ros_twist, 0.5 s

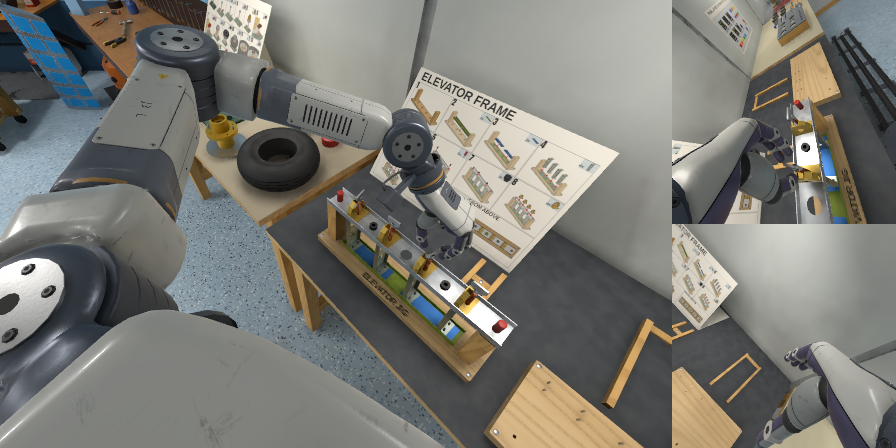R 392 -469 557, 0 0 -100, 100 0 0, 96, tips 15 -12 123, 21 106 124, 4 106 125, -13 107 122, -28 104 102. L 470 59 241, 0 1 -100, -10 99 1, 22, tips 15 -28 124, 24 -66 125, 6 -65 125, -10 -40 66, -21 -39 59. Base. Camera 112 42 702, 51 34 -79, 56 -83 0

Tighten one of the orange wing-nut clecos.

right_twist: {linear: {x: 0.000, y: 0.000, z: 0.000}, angular: {x: 0.00, y: 0.00, z: 0.00}}
right_gripper: {position: 0.096}
right_thumb: {thumb_x: 0.000, thumb_y: 0.000, thumb_z: 0.000}
right_index: {index_x: 0.000, index_y: 0.000, index_z: 0.000}
right_middle: {middle_x: 0.000, middle_y: 0.000, middle_z: 0.000}
right_ring: {ring_x: 0.000, ring_y: 0.000, ring_z: 0.000}
right_little: {little_x: 0.000, little_y: 0.000, little_z: 0.000}
left_twist: {linear: {x: -0.001, y: -0.001, z: -0.001}, angular: {x: 0.00, y: 0.00, z: 1.22}}
left_gripper: {position: 0.023}
left_thumb: {thumb_x: 0.000, thumb_y: 0.000, thumb_z: 0.000}
left_index: {index_x: 0.000, index_y: 0.000, index_z: 0.000}
left_middle: {middle_x: 0.000, middle_y: 0.000, middle_z: 0.000}
left_ring: {ring_x: 0.000, ring_y: 0.000, ring_z: 0.000}
left_little: {little_x: 0.000, little_y: 0.000, little_z: 0.000}
cmd_vel: {linear: {x: 0.000, y: 0.000}, angular: {z: 0.000}}
